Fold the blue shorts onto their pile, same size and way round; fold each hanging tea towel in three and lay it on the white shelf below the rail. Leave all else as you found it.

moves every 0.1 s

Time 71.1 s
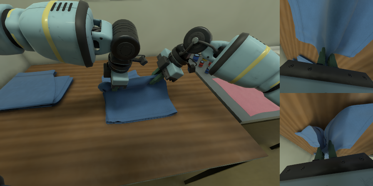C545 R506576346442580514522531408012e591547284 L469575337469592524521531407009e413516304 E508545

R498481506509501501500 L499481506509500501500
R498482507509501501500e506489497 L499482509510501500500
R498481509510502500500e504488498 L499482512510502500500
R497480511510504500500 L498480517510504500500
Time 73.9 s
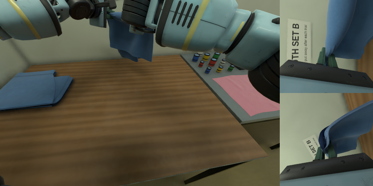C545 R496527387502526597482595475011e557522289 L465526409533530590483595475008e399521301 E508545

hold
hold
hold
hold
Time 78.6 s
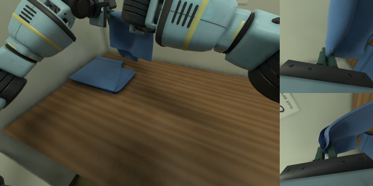C545 R496527387503526596482595475011e558522287 L465526409533530590482595475008e407546307 E508545

B511491561
B510492553
R500499499 B508493544
B506495534
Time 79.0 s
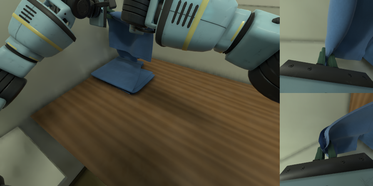C545 R496527387503526596482595475011e558522288 L465526409533530590482595475008e406546307 E508545

B504497522
B502498510
hold
hold
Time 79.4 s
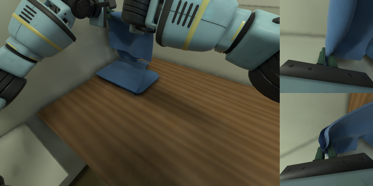C545 R496526387502526597482595475011e557522289 L465526409533530590482595475008e404546306 E508545

hold
hold
hold
hold
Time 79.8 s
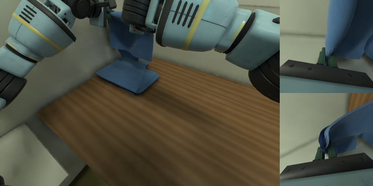C545 R496527387502526597482595475011e557522289 L465526409533530590482595475008e405546306 E508545

hold
E501497
E509482
E519462
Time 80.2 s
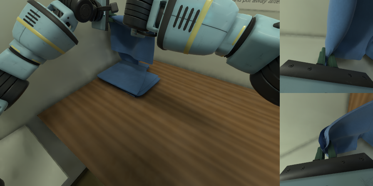C543 R499527387504526596482595475011e558523288 L468526409534530589482595475008e406546307 E509543

E525450
E521458
hold
hold
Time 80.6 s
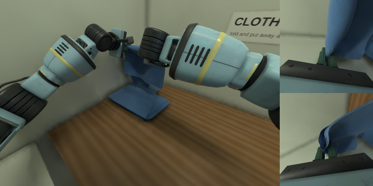C533 R511530384512526596480595477011e562526281 L483529409542530586480595477008e412549313 E514533

hold
hold
hold
hold
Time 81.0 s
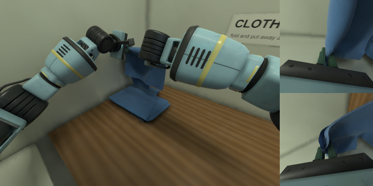C533 R512530384513526596480595477011e562526281 L483529409542530586480595477008e413549313 E514533

hold
hold
hold
hold
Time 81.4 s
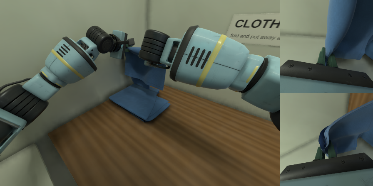C533 R512530384513526596480595477011e562526281 L483529409542530586480595477008e413549313 E514533

hold
hold
hold
hold
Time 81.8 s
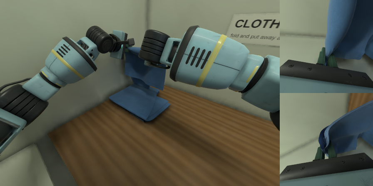C533 R512530384513526596480595477011e562526281 L483529409542530586480595477008e413549313 E514533

hold
hold
hold
hold
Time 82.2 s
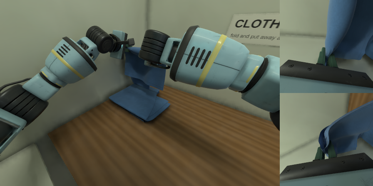C533 R512530384513526596480595477011e562526281 L483529409542530586480595477008e413549313 E514533

hold
hold
R504500503 L504500503
R509500507501500499500 L509501507501500499500
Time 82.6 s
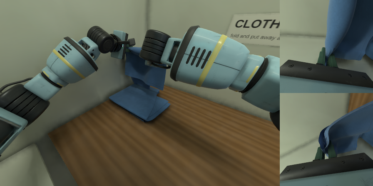C533 R513530385513526596480595477011e563526281 L484529410542530586480595477008e414549313 E514533

R516501511 L515501511
R520501515502501499500 L520501515502500498500
R523502518502501498500 L523501518503500498500
R524502519502500498500 L523502519503500498500
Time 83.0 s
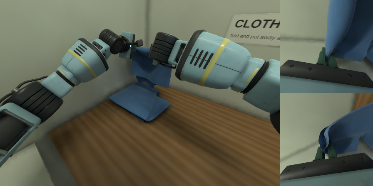C533 R522531392514524596482596479011e564528281 L493530417543526586482596480008e424548315 E514533

R522502517503500498500 L521502518502500498500
R519501515503500498500 L518502516502500498500
R515502513502500498500 L514501513503500498500
R511502512502500498500 L511502512503500498500
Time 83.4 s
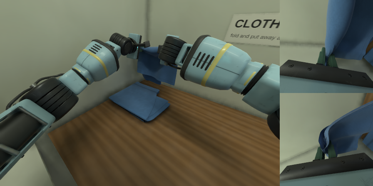C533 R529532398514520597484597482011e564530282 L500531423544523587484597482008e436545315 E514533

R510503511503500498500 L510503511503500498500
R510503510503500498500 L509503511502500497500
R509504509502500498500 L508503510502500497500
R507505508502500498500e495502502 L507504508502499498500
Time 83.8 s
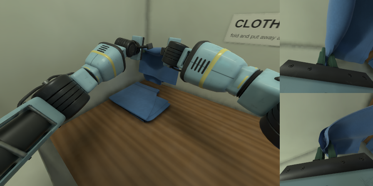C533 R533534403515516598488598486011e562532282 L505533429545518587488598486008e446542314 E514533

R504506506e496499500 L505505506502499499500
R502506503501500499500e498499500 L503506504
R501510500 L500510501
R499515498499500501500 L498516498499500500500
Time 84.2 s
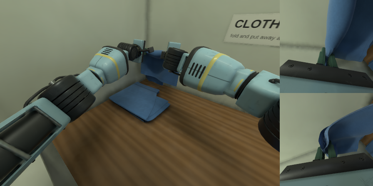C533 R534537405515515598489599487011e562533282 L506536430545517588488598487008e450542313 E514533

R497519496 L496519496499500501500
R494520494498500502500 L495521494498500502500
R492521491497500503500 L492521491497501503500
R490521488496500504500 L490520488496501503500
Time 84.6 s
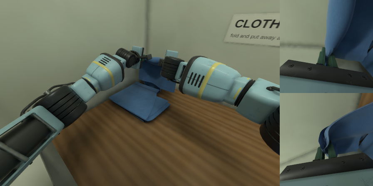C533 R531547401514520597484597483011e564536282 L503546427544523587484597483008e441550314 E514533

R488520486495500504500 L487520485495500504500
R486518485494500505500 L486520484495500505500
R486518484494500505500 L485518483495500505500
R486518483494500504500 L486517483494500504500
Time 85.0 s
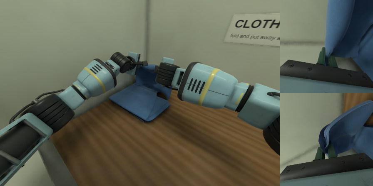C533 R526555395513529595478594475011e567538282 L497555420542532585478594475008e429558314 E514533

R485517483494500505500 L486516483494500504500
R485515484495500505500 L485516483494500505500
R486514484495500504500 L486514484495500505500e479501498
R488512486495500504500 L488512486495500504500e483500498
